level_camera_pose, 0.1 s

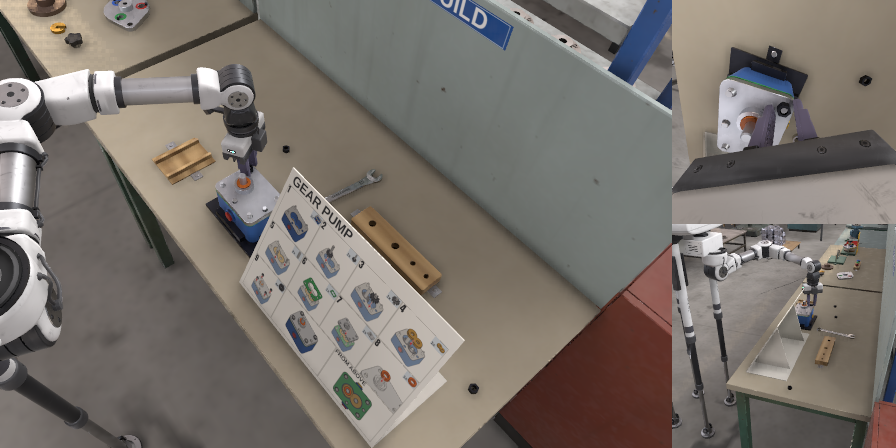R -161 898 768, 1 100 -1, 32 0 95, 26. Base. Camera 998, 3 82 57, 100 -3 0
R460725442501600499532500595026 B500500500

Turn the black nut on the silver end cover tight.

R460725442501600500530500596011
